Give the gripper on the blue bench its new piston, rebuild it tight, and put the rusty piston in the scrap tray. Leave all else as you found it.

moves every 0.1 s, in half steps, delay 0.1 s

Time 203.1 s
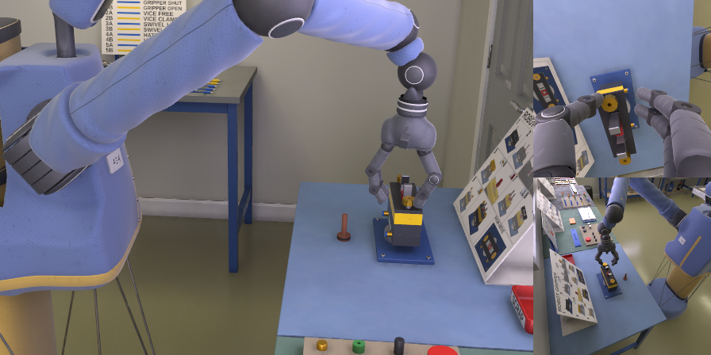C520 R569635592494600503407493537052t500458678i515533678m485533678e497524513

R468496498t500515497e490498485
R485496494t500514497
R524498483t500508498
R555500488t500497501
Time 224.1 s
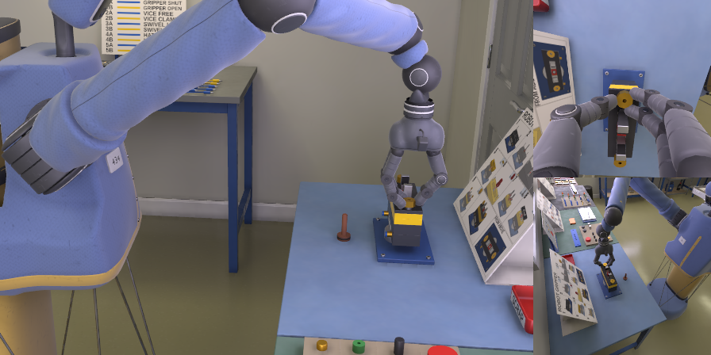C520 R576637593500600500401500514014t500482674i515521677m485515675e499524517

R496498500500558500500t500529485i500471488m500482492
R496498500500560500500t500523489i500477491m500486494e509518491
R496498502500544500500t500510496i500491497m500493498
Rt500499500i500503501m500498500
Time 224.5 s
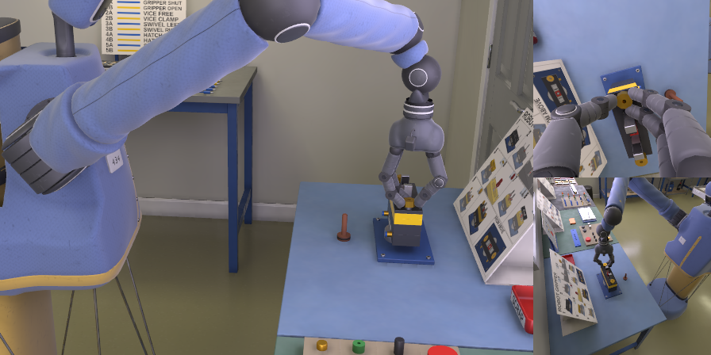C520 R576637593500600500412500547014t500482674i515518677m485517676e500527515

Rt500499500i500505501m500499500
Rt500499499m500500499
Rt500500499
hold
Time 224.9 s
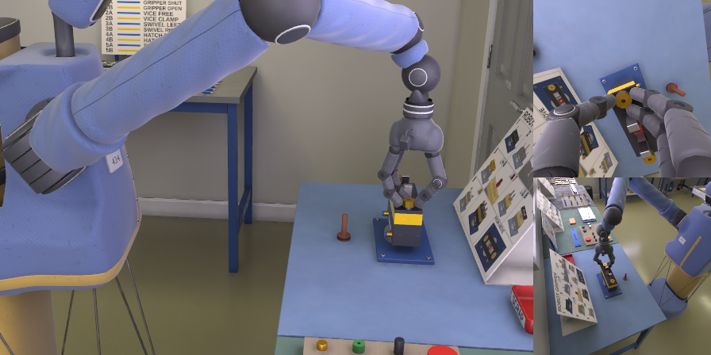C520 R576637593500600500416500554020t500478674i515523678m485518676e501527515

Rt500501500
R498496502
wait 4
Rt500501500
R496496500t500502500m500499500
hold
hold
R498492500
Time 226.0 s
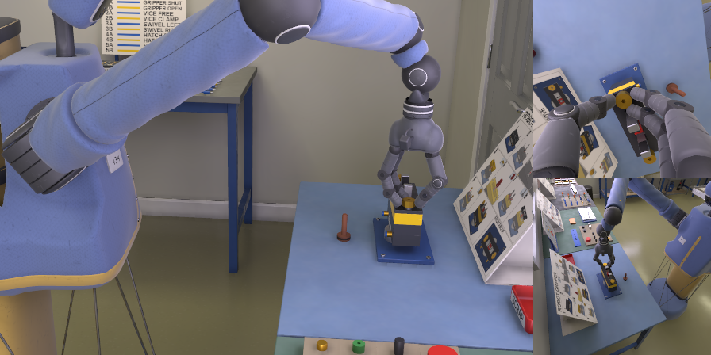C520 R576637593500600500416500554020t500478675i515523678m485519676e501527515

R498484500t500502499
R496478502
R496472502m500498499
R498464502t500499500m500501500
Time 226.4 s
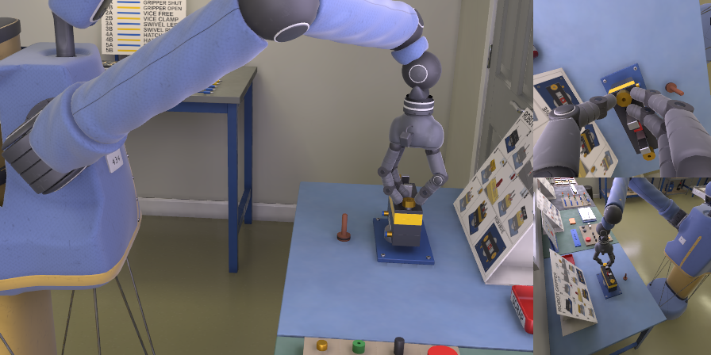C520 R576634593500600500416500554018t500480674i515523678m485518676e499525515

R494458505500498500500t500499502i500496500m500501502e484470516
R478462519496482500500e481458530
R456472535490464501500t500500502i500496500m500499502e487458542
R436498554486446502500t500501500m500499500e494464551
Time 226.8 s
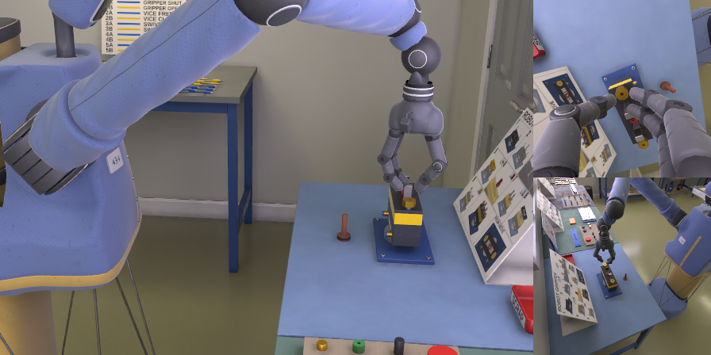C520 R574627594500600499413500550018t500479676i515520678m485519677e496520518

R422522561484434502500t500513495i500489496m500490496
R419538564484430504500t500504499i500497499m500497499
R421548563484432504500t500512496i500491497m500490497
R424558561486434504500t500494503i500505502m500505502e515492565
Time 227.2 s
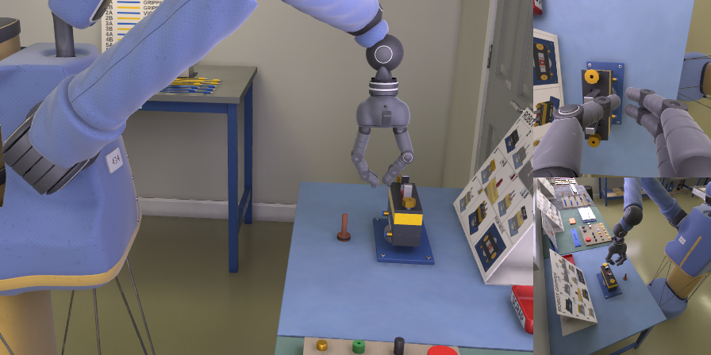C520 R559630605501599489400502507004t500487673i515513676m485513676e495512529

R432562554488442503500e515496561
R448556538490458503500e519508544
R468546522494476501500m500503501e521516526
R487526510498490500500m500501501e515514508
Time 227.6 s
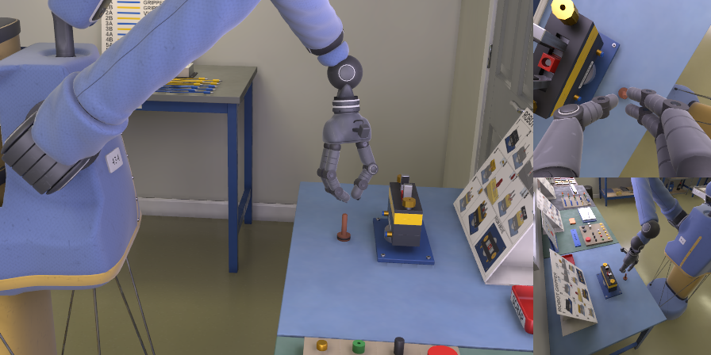C520 R545643616506598480406499466013t500482676i515517677m485517677e498511542

R494508505e508508499
R498498502e504504496
Re502504496
hold
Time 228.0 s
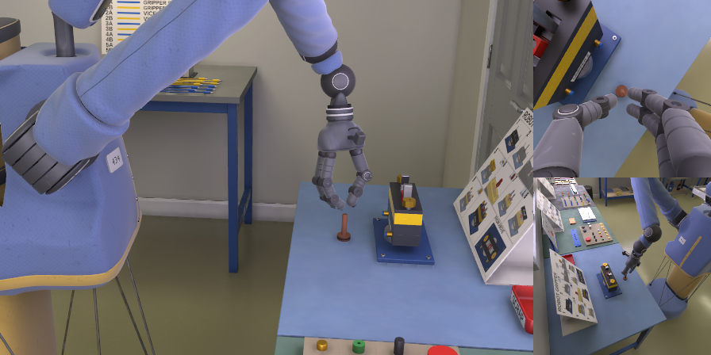C520 R544647617507598480408498462015t500481676i515518678m485518678e500512544

hold
R498518502
R496538502
R498538502
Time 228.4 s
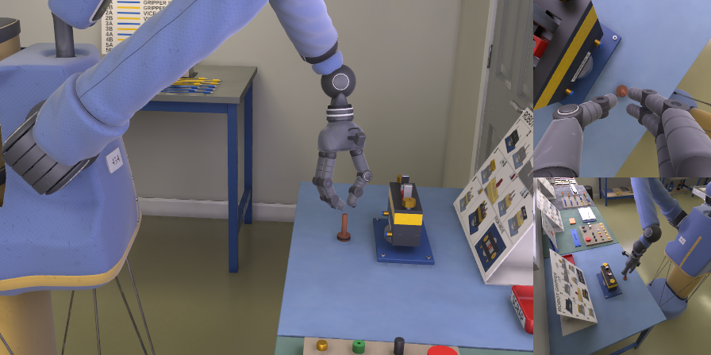C520 R544650617506598480408498462015t500481676i515518678m485518678e502515544

R498526502502500500500
R496514502
R498506502
R498502502
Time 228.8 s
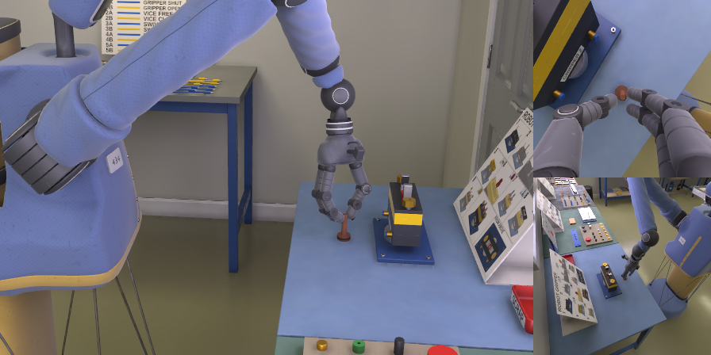C520 R544655617506598480408498462015t500481676i515518678m485518678e504517544

hold
Rt500504500i500497500m500496500
Ri500496500m500495500
Rt500504500m500495500
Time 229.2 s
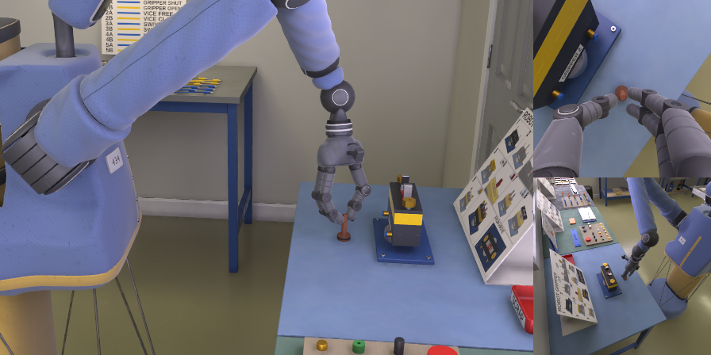C520 R544656617506598481408498462013t500481676i515517678m485517678e504518544

Rt500504500i500496500m500495499
Rt500504500i500496500m500495499
Rt500499500i500501500m500495500
Rt500499500m500496500
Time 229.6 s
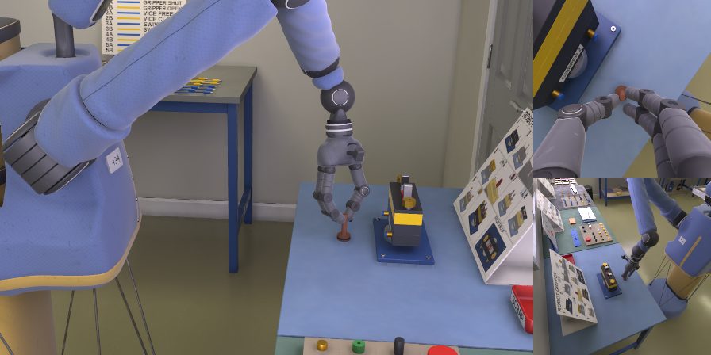C520 R544656617506598481408498462004t500486677i515514678m485511678e504518544

Rt500503499i500498499m500501500
Rt500507498i500494499m500499499
Rt500510497i500492498m500496498
Rt500510496i500491497m500495498
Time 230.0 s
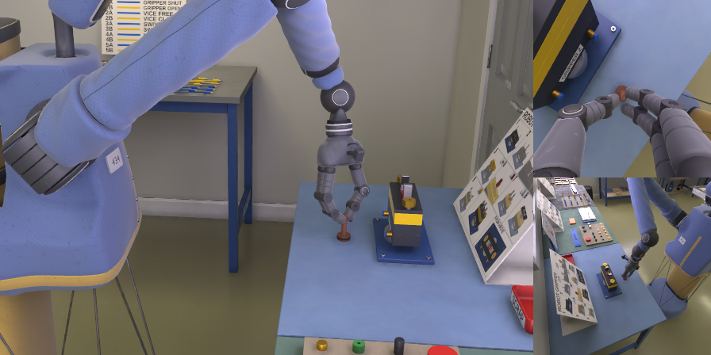C520 R544656617506598481408498462002t500487676i515514678m485509677e504518544

Ri500490496m500496498
hold
hold
R498494502
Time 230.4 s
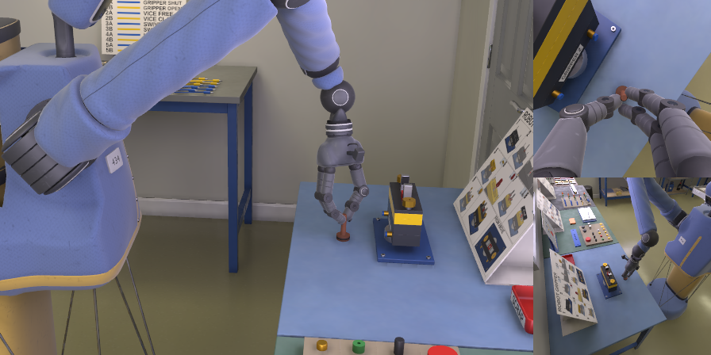C520 R544656617506598481408498462000t500489676i515514678m485504675e504518544

R498490502
R498486502e496492504
R498480502
R500456500
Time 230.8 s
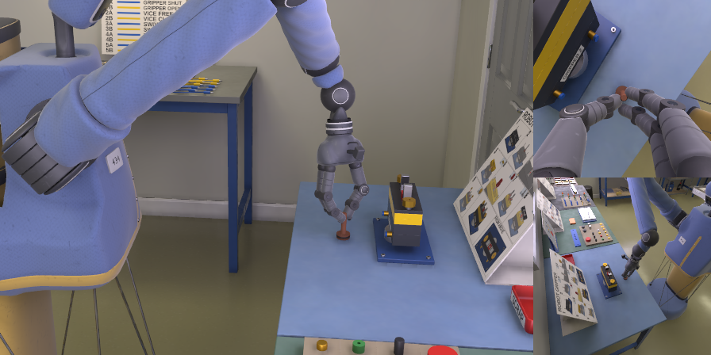C520 R544655617506598481408498462000t500489676i515514678m485504675e503517544

R504430496
R511408489e458458489
R522398479e454454487
R534404466e458462483
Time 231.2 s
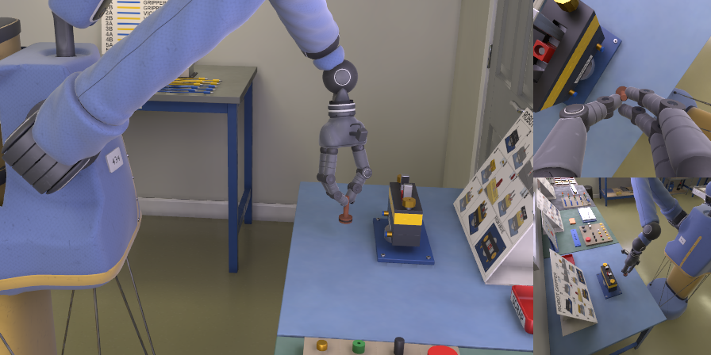C520 R546639615507598481408499462000t500489676i515514678m485504675e494507541

R549414452
R560436441
R569450432
R572468427
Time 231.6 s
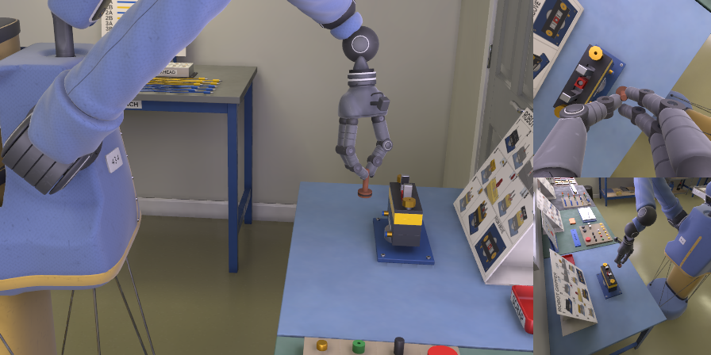C520 R555624606506598481408499462000t500489676i515514678m485504675e489503536

R576480425e500506486
R576492425
R574498427
R574508425
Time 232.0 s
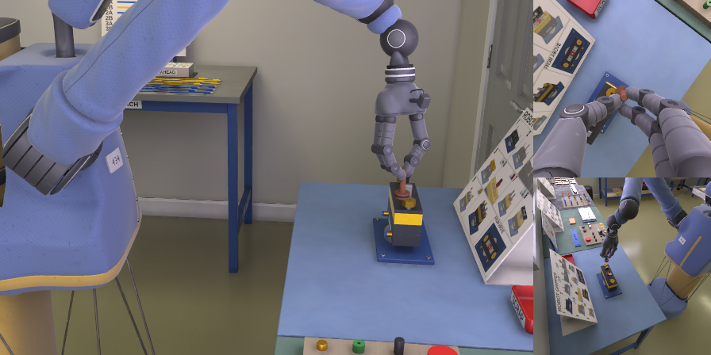C520 R574620587505598481408498462000t500489676i515514678m485504675e489505532

R576514425
R576518425e525528493
R574522427e528530497
R574524427498500496500t500507497i500489496m500499500e532536496
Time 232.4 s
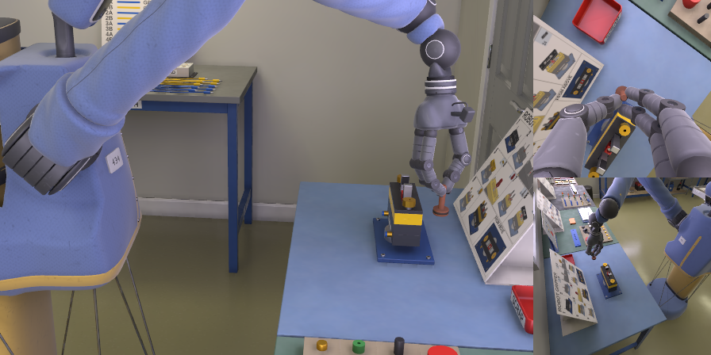C520 R590624570505598481408498462000t500489676i515514678m485504675e494511530

R572528427e536542496
R572532429e541556487
R572534429e546568483
R574538427
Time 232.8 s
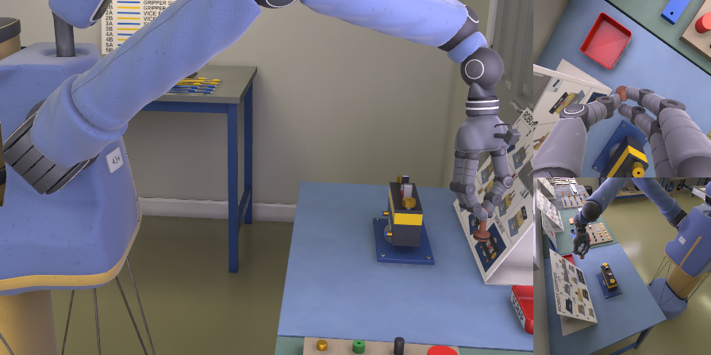C520 R604629557506598481408498462000t500489676i515514678m485504676e500518529

R573538431
R571538433500498496500e548576497
R565538434e548580495
R554534443498500496500
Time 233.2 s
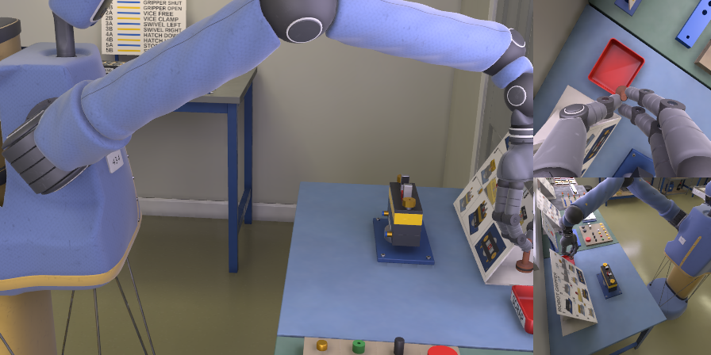C520 R622639539506598482408499461000t500489676i515514678m485504676e511535527

R540522463
R520510486
hold
R496498502
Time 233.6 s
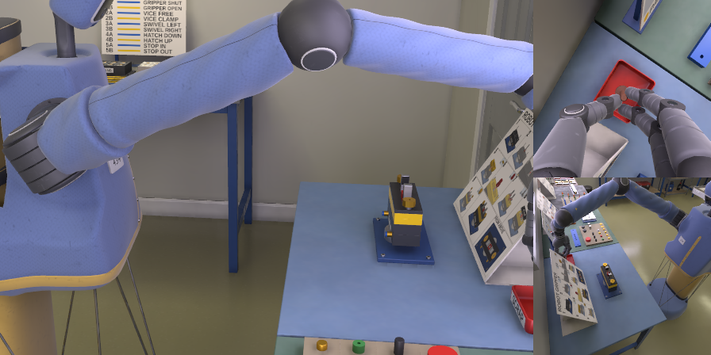C520 R630644532507598481408499462000t500489676i515514678m485504676e514540529

hold
R498498502
hold
hold
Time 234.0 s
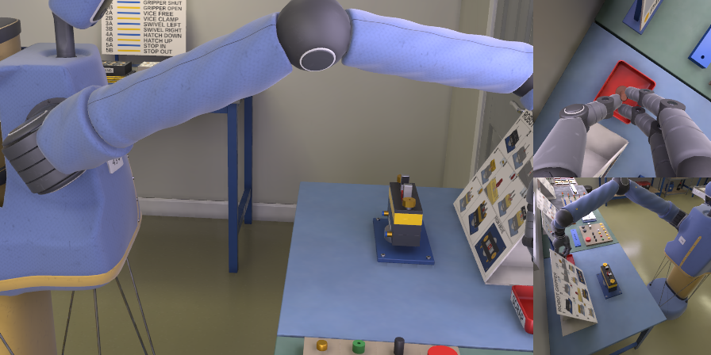C520 R630644532508598481408500461000t500489676i515514678m485504676e514540529

Ri500488495
R496510502
R498538504496500502500
R498552504494500503500
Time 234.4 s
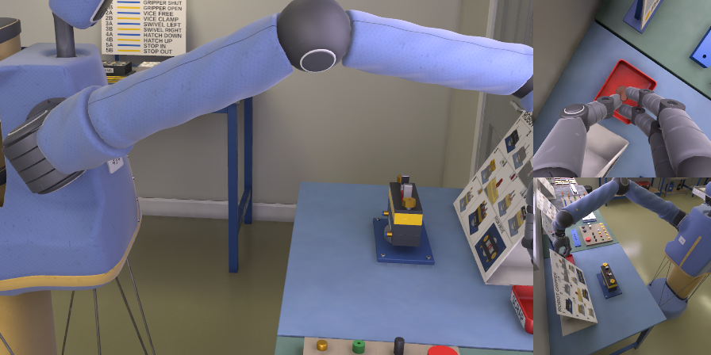C520 R629646532507598480408499461000t500489676i515514678m485504676e514540529

R500540504
R496522502e513534492
R496510502e513534488
R496506500t500503499i500494498e511528495
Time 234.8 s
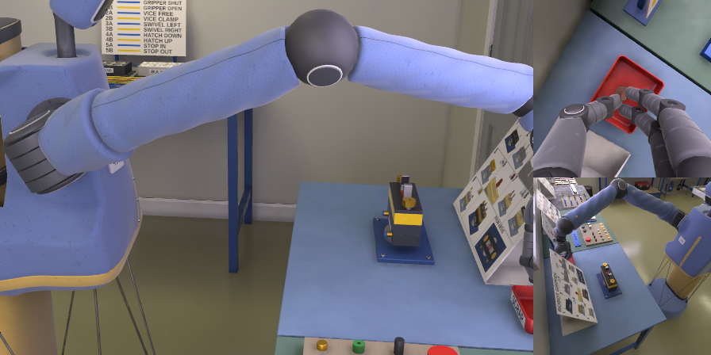C520 R630655532506597478408497461000t500489676i515514678m485504676e517546529

Rt500499500i500499500
Rt500498500i500502500m500502500
Rt500498500i500503500m500503500
Rt500497500i500504500m500505501
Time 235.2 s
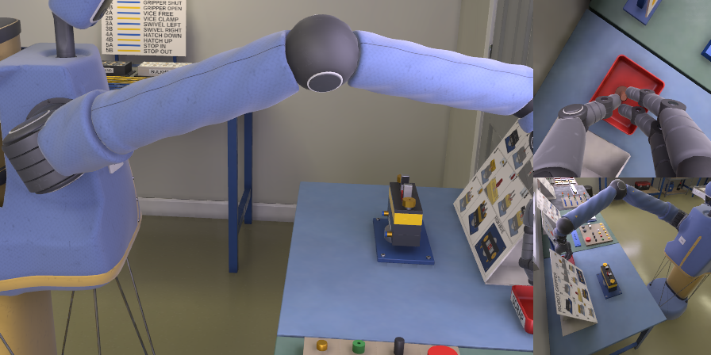C520 R630655532507597478408498461001t500487676i515515679m485505675e518548527

Rt500493500i500506500m500510501
Rm500511502
Ri500501499m500509501
Rm500506501
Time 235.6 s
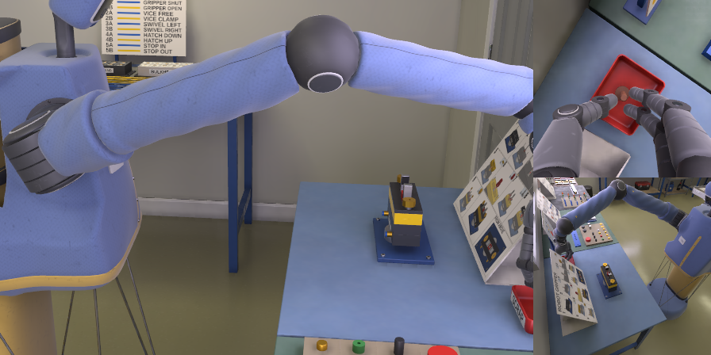C520 R630655532506597478408498461015t500480676i515521678m485515677e518548527

Ri500499500
hold
hold
R498490502t500491500i500508500m500510500
R498484502t500486500i500513500m500514500
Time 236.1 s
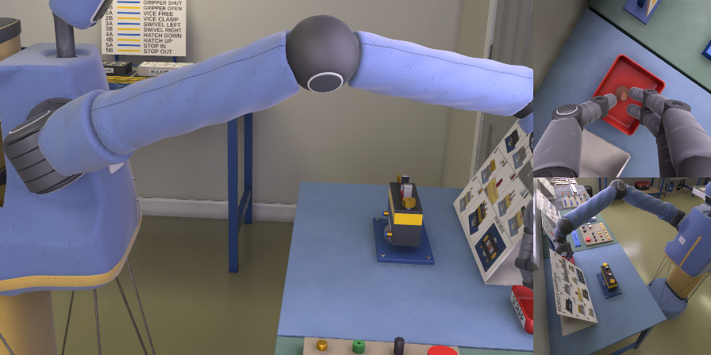C520 R630655532506597478408498461018t500479676i515520678m485519678e518548527

R496476502
R494470503
R485456512
R472440521
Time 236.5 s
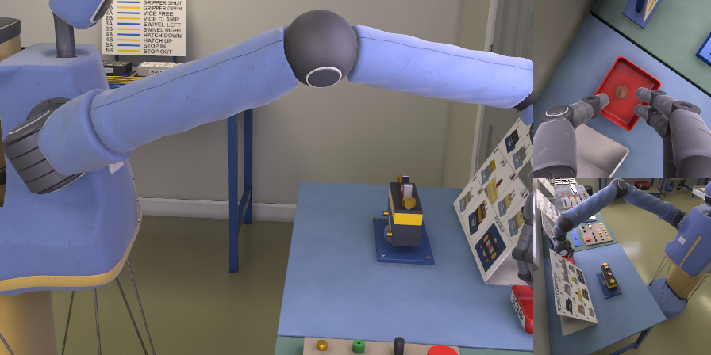C520 R629651532507597478408498462044t500466676i515532678m485532678e517546528

R456428533
R443422543
R437422549
R437428548
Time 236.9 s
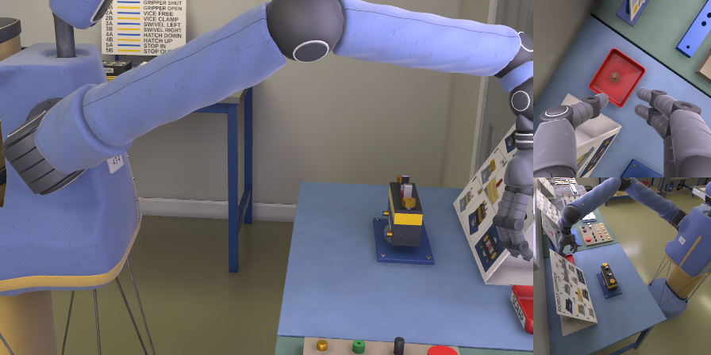C520 R620636540507597478408498461045t500466676i515533678m485533678e510535525

R448444540e476462503
R461458531e482464514
R478478519e492476519
Re500490518
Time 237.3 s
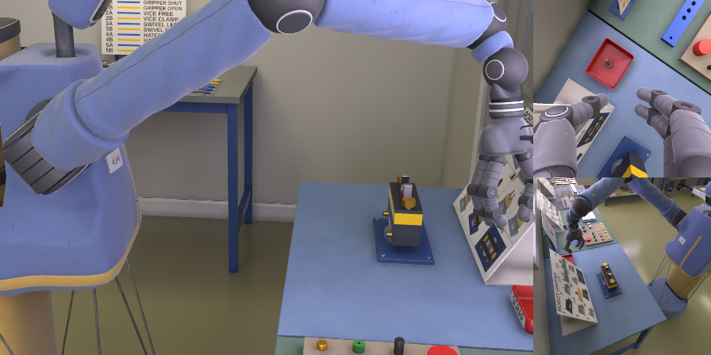C520 R610625547507597478408498461045t500466676i515533678m485533678e503525524

hold
hold
hold
hold
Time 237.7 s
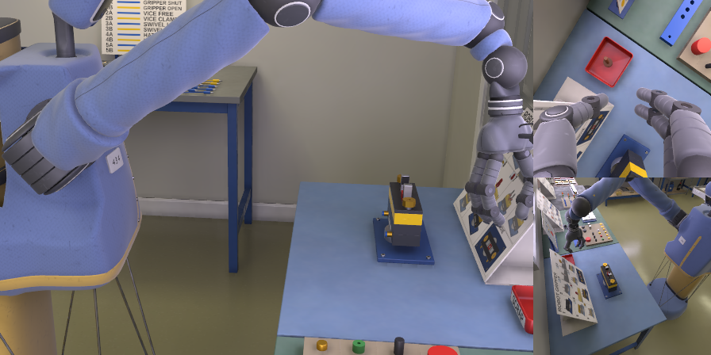C520 R610625547506597478408498461045t500466676i515533678m485533678e502523526

hold
hold
R498498502
hold
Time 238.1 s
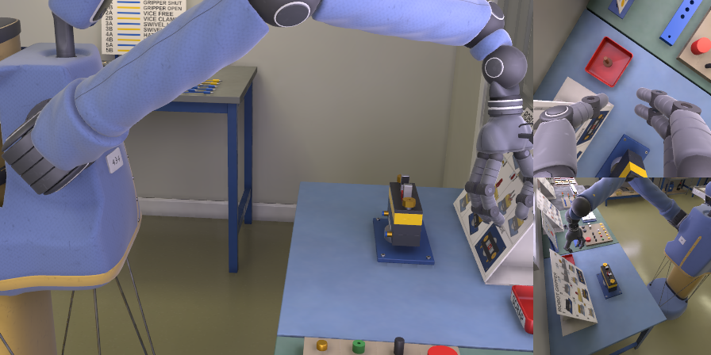C520 R610625547506597478408498461045t500466676i515533678m485533678e502523526

hold
hold
hold
hold
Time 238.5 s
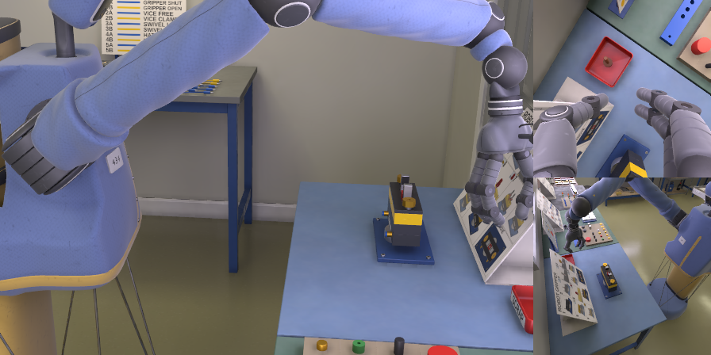C520 R610625547506597478408498461045t500466676i515533678m485533678e502523526

done
